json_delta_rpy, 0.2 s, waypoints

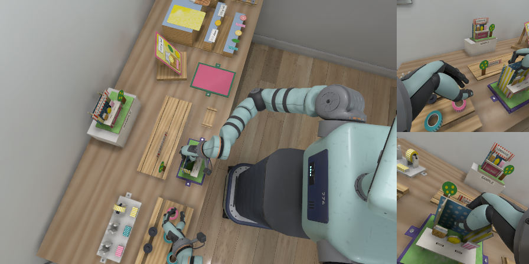R 484 -55 903, 11 30 -95, 95 -30 2, 0, tips 12 31 104, 17 43 106, 4 45 105. L 478 144 964, -10 -64 -76, -99 15 0, 15, tips 13 -26 105, 18 -53 106, 3 -53 106. Base. Camera 415 85 1809, 4 -28 -96, -99 -15 0

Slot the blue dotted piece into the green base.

{"right": {"position": {"x": -0.1, "y": 0.1, "z": -3.8}, "rotation": {"roll": -2.1, "pitch": 0.3, "yaw": 0.0}, "thumb": {"thumb_x": 0.5, "thumb_y": 3.8, "thumb_z": -1.1}, "index": {"index_x": 0.0, "index_y": 0.0, "index_z": -0.8}, "middle": {"middle_x": 0.1, "middle_y": -1.6, "middle_z": -1.3}}, "left": {"thumb": {"thumb_x": 0.0, "thumb_y": 0.2, "thumb_z": 0.0}, "index": {"index_x": 0.0, "index_y": 0.3, "index_z": 0.0}, "middle": {"middle_x": 0.0, "middle_y": -0.5, "middle_z": -0.5}}, "base": {"forward": -0.1, "left": -0.1, "turn_left": 0.0}}
